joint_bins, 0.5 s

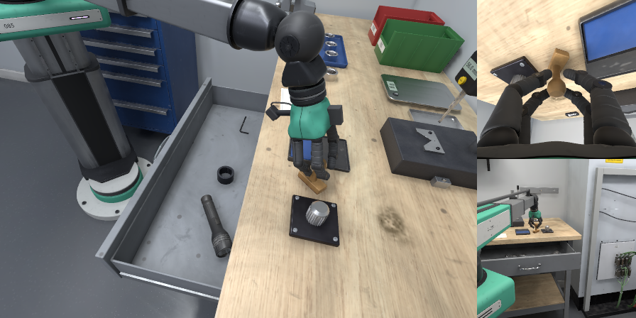R joints -24 201 237 0 -65 -90, 986 408 209, 38 17 -91, -40 92 0, 16, tips 18 -14 147, 18 18 147, -18 16 147, -18 -16 147. Torso joints 850. Camera 1158 79 571, -55 40 -73, 54 84 6

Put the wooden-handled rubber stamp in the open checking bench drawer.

128 128 128 128 128 128 0 128 134 128 128 122 128 128 121 128 128 135 128 128
